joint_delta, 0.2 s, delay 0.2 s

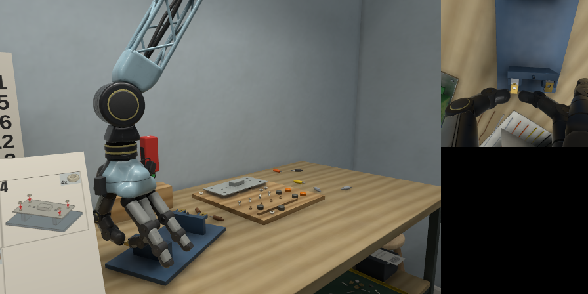R joints 15 78 31 90 -67 32 -125, 730 83 54, 1 1 -100, -100 0 -1, 14, tips 0 -20 158, 30 122 160, 0 17 160, -30 118 162. Torso joints 801. Camera 296 537 349, 43 -89 -17, -90 -43 -2

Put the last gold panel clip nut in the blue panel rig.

R498500499501500499503501t500500500i500503498m500500500r500506495
